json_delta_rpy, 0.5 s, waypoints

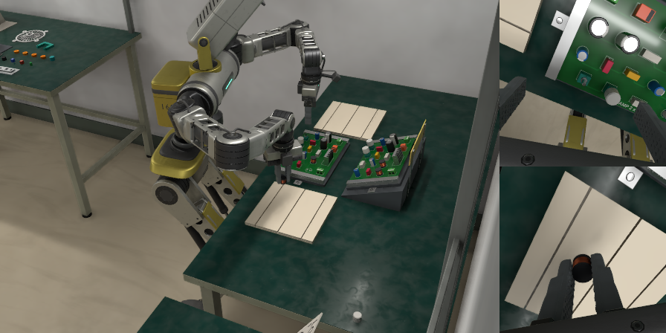R 321 -163 868, -1 0 -100, 86 52 -1, 18. L 351 168 917, 0 0 -100, 2 -100 0, 110. Base. Camera 628 -1536 1936, -23 78 -59, 97 25 -5

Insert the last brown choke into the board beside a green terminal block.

{"right": {"position": {"x": 35.2, "y": 87.4, "z": -2.0}, "rotation": {"roll": 0.1, "pitch": 0.1, "yaw": 28.9}, "grip": 0.00}, "left": {"position": {"x": 36.7, "y": 130.1, "z": -0.7}, "rotation": {"roll": 0.2, "pitch": 0.0, "yaw": 9.7}}}
